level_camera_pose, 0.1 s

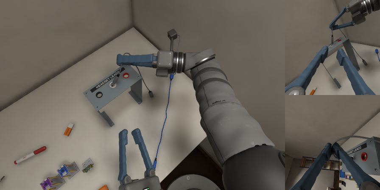R -70 433 304, -99 11 13, 15 91 39, 0. L -37 470 76, -22 3 98, 81 56 17, 25. Camera 785, 0 92 39, 100 0 0
R483608326401511513515591539000 L491617269478503598581556517025

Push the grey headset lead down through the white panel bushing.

R481606324401510509513581557000
